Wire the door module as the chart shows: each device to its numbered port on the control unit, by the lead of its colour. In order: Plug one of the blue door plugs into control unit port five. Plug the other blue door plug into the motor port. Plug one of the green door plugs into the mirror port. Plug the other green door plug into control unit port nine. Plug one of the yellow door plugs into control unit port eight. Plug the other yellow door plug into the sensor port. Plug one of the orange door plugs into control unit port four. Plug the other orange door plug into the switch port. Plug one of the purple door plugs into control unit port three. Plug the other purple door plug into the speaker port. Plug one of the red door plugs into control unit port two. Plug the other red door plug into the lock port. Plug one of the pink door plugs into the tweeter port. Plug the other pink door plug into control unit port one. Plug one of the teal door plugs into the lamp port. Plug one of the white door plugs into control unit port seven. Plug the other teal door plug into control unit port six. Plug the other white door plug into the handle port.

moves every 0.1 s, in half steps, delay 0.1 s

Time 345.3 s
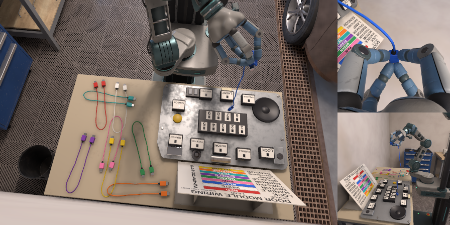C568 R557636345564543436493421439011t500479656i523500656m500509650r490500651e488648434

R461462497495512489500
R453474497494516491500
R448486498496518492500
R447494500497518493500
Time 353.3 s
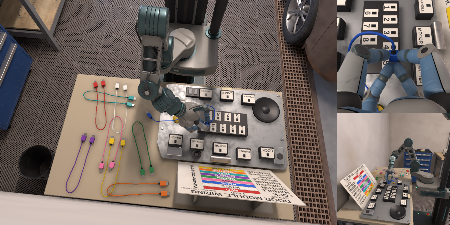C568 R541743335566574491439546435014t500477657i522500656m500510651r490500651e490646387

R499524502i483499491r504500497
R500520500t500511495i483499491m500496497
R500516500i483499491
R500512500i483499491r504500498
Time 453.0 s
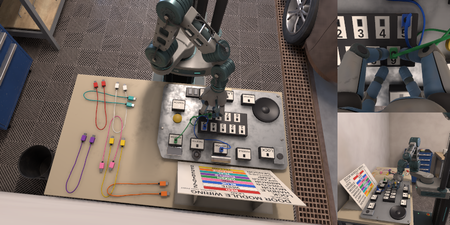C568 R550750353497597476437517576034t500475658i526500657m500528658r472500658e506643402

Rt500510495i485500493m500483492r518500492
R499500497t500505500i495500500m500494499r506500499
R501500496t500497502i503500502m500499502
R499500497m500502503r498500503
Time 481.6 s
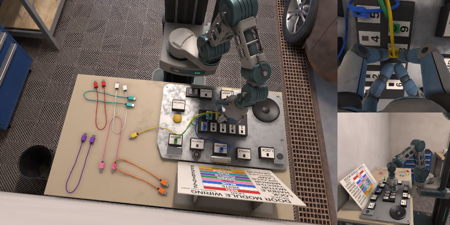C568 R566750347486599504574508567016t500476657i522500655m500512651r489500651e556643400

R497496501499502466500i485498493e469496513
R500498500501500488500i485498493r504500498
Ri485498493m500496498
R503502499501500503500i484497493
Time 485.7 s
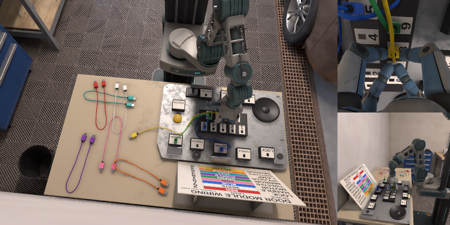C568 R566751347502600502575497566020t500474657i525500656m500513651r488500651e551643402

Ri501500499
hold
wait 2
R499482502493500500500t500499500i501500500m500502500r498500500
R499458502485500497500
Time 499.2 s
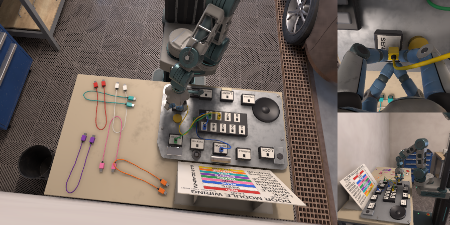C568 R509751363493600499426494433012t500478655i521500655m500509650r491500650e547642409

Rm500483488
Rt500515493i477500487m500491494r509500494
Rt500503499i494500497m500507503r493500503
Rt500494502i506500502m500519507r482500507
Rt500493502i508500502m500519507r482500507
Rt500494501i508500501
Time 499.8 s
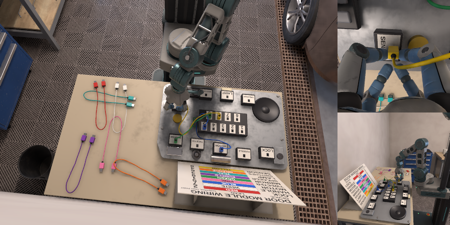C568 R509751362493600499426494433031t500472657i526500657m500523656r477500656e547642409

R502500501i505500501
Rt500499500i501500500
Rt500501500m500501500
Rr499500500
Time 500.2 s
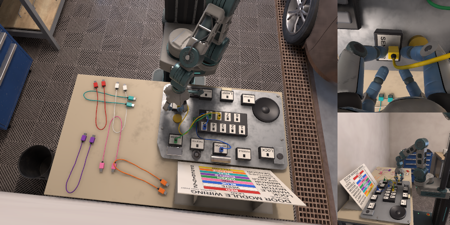C568 R509751363493600499426494433040t500470658i530500657m500529658r471500658e547642409

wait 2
R500488500496500502500t500499500i501500500m500501500r498500500
R500474500494500505500
R502460501490500508500m500501500r499500500
R502452501487502508500
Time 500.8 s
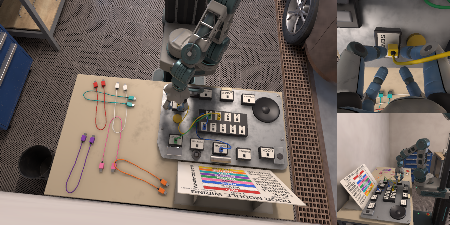C568 R509746362490599494426488434041t500470658i531500657m500530658r470500658e551642415

R501448503486502510500
R501448503486500510500
R499448497486498510500
R495450489485496511500e527502538
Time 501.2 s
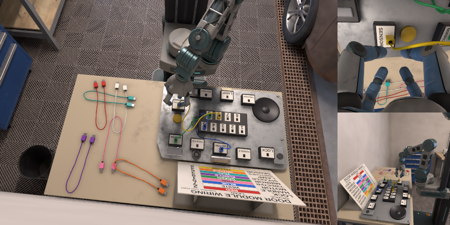C568 R509735362483597484427476436041t500470658i531500657m500530658r470500658e559643426

R490456476485490511500e517500524
R486464464486482510500e507500507
R480470448488470511500
R476476437489460512500
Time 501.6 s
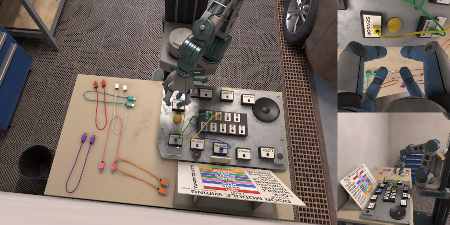C568 R506727355478593471438464430042t500470658i531500657m500530658r470500658e561643428

R471480426494446513500
R466484416496436512500
R465490410498432511500
R463494409499430509500
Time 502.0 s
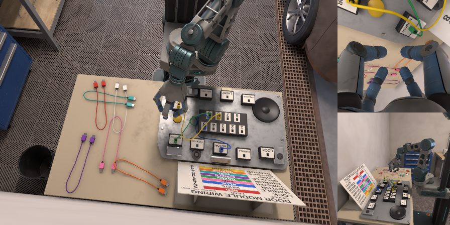C568 R500723337485591461477458412042t500470658i531500657m500530658r470500658e552642416

R464496412496428509500
R464500412493428510500e420510423
R465502413490428510500
R470506416490428510500
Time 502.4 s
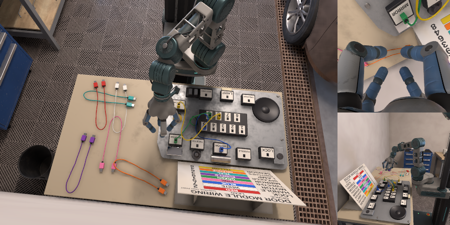C568 R493723319501589455527456414042t500470658i531500657m500530658r470500658e535643400

R470512416488430511500
R475518417484430509500
R482522417482430509500
R485528419480432508500
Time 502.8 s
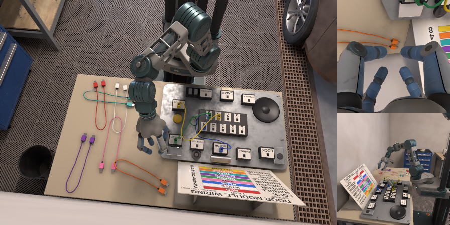C568 R488726301518586452568454443042t500470658i531500657m500530658r470500658e515649384

R492538424477432506500
R498544428475432505500
R503554432474432506500
R511562435473434503500e418586429
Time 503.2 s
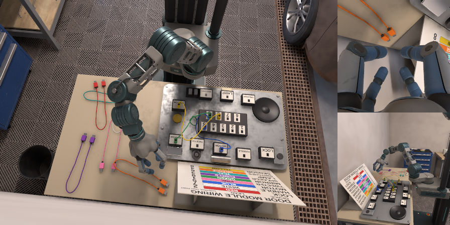C568 R487733287536580452586452484042t500470658i531500657m500530658r470500658e500657373

R523568443478446500500
R527570453485462497500
R523554470492478497500
R517536483497490498500
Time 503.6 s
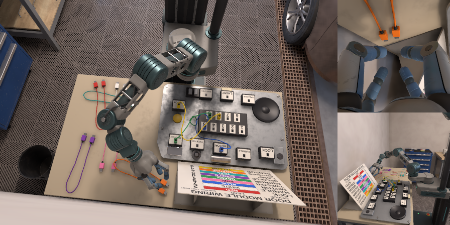C568 R492748276552574458585453522042t500470658i531500657m500530658r470500658e485677357

R507516493
R504506498
hold
hold
hold
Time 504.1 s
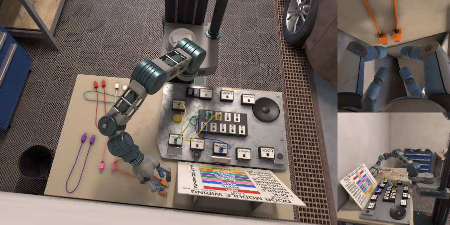C568 R493750275553574459585453524042t500470658i531500657m500530658r470500658e484678356

R507514500500496500500
R514526500499494502500
R517536500499492502500
R512538501499492502500
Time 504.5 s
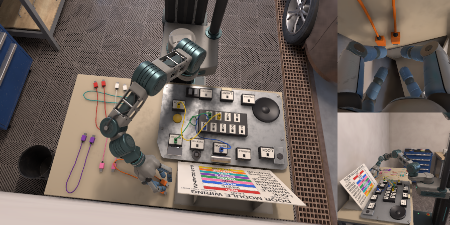C568 R495753275554574460584453526042t500470658i531500657m500530658r470500658e485680355

R504534501
R500528500
R503520499
R500516500t500505501i494500500m500494500r506500500
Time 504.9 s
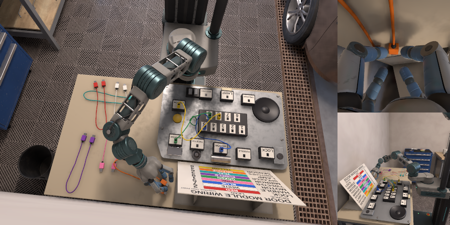C568 R496760275555574461584454529041t500470657i531500657m500530658r470500658e485684353

R498510499t500511500i488500500m500488500r512500500
R496506502t500512500i489500500m500488500r513500500
Rt500503498i496500498m500496498r504500498
R497506501t500509494i486500492m500489493r511500493
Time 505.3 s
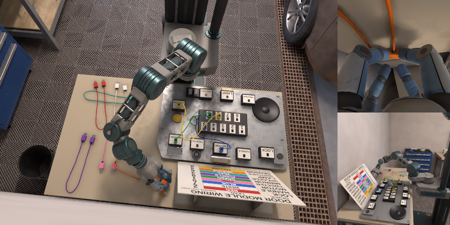C568 R496762275555574461584454529023t500477659i524500658m500519657r481500657e484684353

Rt500516490i476500486m500480487r519500487
Rt500518490i474500484m500479486r521500486
Rm500486491r514500491
Ri475500485m500489492
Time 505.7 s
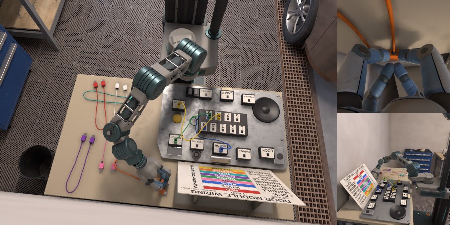C568 R496762275555574461584454529012t500478656i522500656m500509650r491500650e484685353

Rm500489493r511500493
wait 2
R499484502499500502500
R499464502496500502500
R502430501493500507500
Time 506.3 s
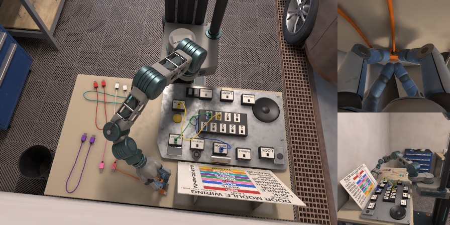C568 R495760275554574461584454529012t500478656i522500656m500509650r490500650e484684354

R499402502491500513500
R487380508490506518500
R472374512491512523500
R456378518494518530500e561430556
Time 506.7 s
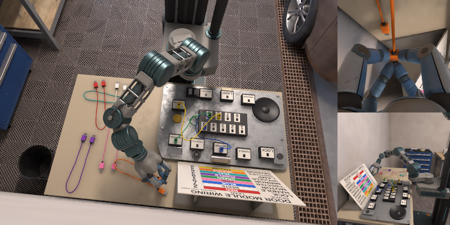C568 R493739276545577454589465529012t500478656i522500656m500509650r490500650e491671360

R444382522496522534500e562438558
R437386524498528535500e565444557
R431388525498532535500e562454550
R435386523496532534500e560464544
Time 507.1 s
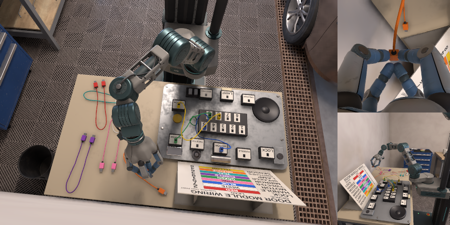C568 R481715281517583446598489513012t500478656i522500656m500509650r490500650e504657372

R442382521494530533500
R453378519491528530500
R464374514488526528500
R477374508485520526500
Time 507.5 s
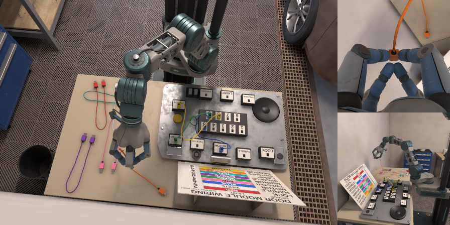C568 R469690285487580441599511492012t500478656i522500656m500509650r490500650e515650380

R488378504484514523500
R494390501484510520500
R499404502484508516500
R499424512486508513500
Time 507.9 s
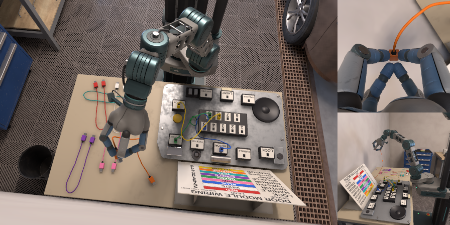C568 R466663287468568434595525480012t500478656i522500656m500509650r490500650e523647384

R498438520489506509500
R497452532493506507500
R493466541494508505500
R493480549497510505500
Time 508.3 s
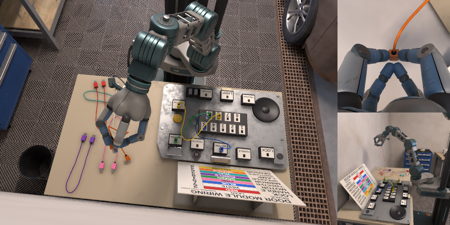C568 R466653292462563432593528474012t500478656i522500656m500509650r490500650e525646387

R495488553501512503500
R494494554502512501500
R492498553502512501500
R491498555501512503500
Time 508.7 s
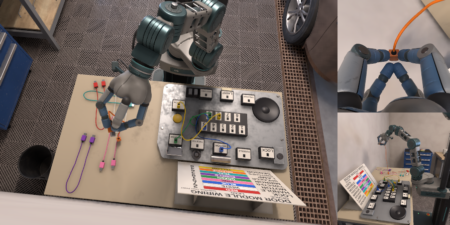C568 R464650304455561435589530466012t500478656i522500656m500509650r490500650e533643396

R494498554501510503500
R493500556502512501500
R494500554502512501500
R494500554501512503500
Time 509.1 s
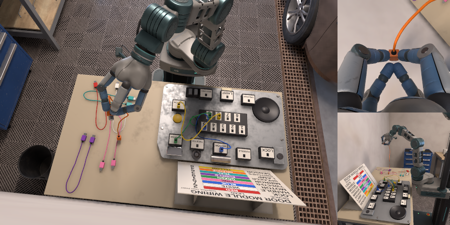C568 R463650314450561438586531460012t500478656i522500656m500509650r490500650e538642402

R494498554501514503500
R493498556501514503500
R494500554501514503500
R496502555501514503500
